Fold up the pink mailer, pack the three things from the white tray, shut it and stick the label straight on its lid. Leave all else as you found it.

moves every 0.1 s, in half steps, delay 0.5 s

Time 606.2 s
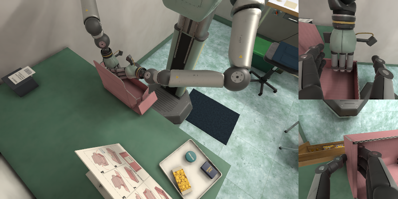C557 R463692416519597486576477440003t500490642i523511646m500511646r477510645e428592489 L472670415427534559563500578119t500570646i523433647m500433647r477434647e596617353

hold
Li500498499
Li500498499
L504498500i500497498
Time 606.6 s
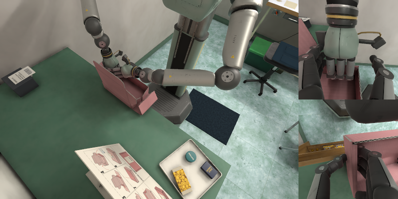C557 R463692415518597486576477439003t500490642i523511645m500511646r477510645e429592489 L468673418427535558562500578117t500568646i523434648m500433647r477433647e590620357

L504496498
hold
Li500497499
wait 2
R502502502t500509497i500490495m500490495r500489494 L502502502500502500500
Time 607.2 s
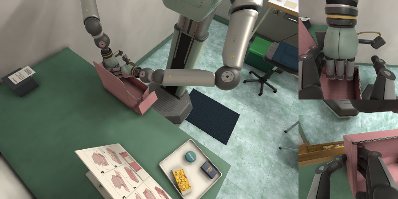C557 R463692415518597486576477439003t500490642i523511645m500511646r477510645e428592489 L468673418427535558562500578119t500570645i523433647m500432647r477432647e590620357

R502504502t500506498i500492496m500492496r500491495 L500504502
Rt500504499i500493497m500494497r500492496 L498510502504500498500
R502506502t500503500m500495498 L498516500506498496500i500498500
Rt500502500i500494497m500496498r500493497 L500520500506498494500
Rt500501500r500494497 L502522500506496494500i500500501
